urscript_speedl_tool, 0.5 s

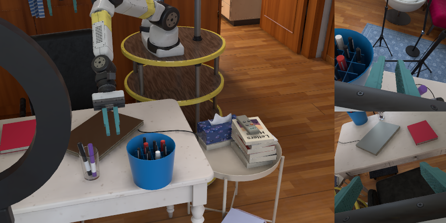R -535 530 1981, 20 62 -76, -97 3 -22, 110. L -205 724 1152, 17 56 -81, -98 0 -21, 22. Camera 1651, -1 49 87, 100 3 0

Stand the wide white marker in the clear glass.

speedl(in_tool([0.000, 0.000, 0.000, 0.00, 0.00, 0.00]), a=5) # right
rq_move(0) # right
speedl(in_tool([0.041, -0.207, 0.066, 0.00, 0.02, 0.00]), a=5) # left
rq_move(204) # left
